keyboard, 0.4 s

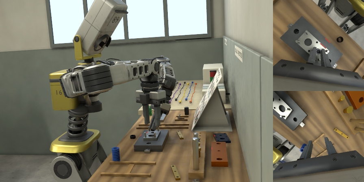R 37 328 1265, 0 100 0, 74 0 -67, 41. L 47 415 1508, -40 91 -13, -31 0 95, 16. Base. Camera 485, -1 16 99, 100 7 0

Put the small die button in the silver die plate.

L> f3 s1 x16
